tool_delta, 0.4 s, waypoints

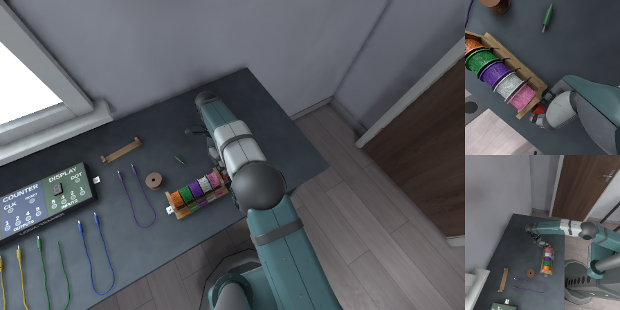R -29 684 280, 41 35 -84, -21 94 28, 11, tips 17 28 124, 15 64 125, 6 44 63. Base. Head 72 63. Camera 735, 0 89 45, 100 0 0

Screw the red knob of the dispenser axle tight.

R500500500488498500510t500492500i500508500m500500501 B500500500 E500500
